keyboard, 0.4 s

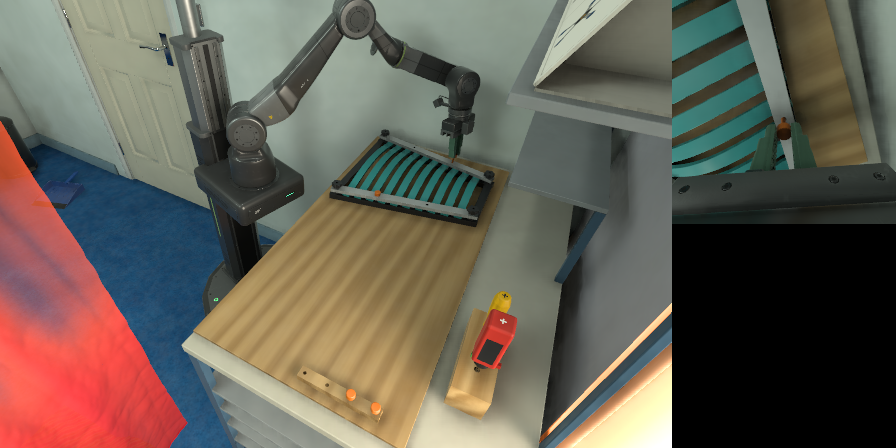R 392 662 1085, 8 99 -9, 76 0 66, 16. Base. Camera 745, 1 67 74, 100 -1 0

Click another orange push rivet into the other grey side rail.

> f9 x15
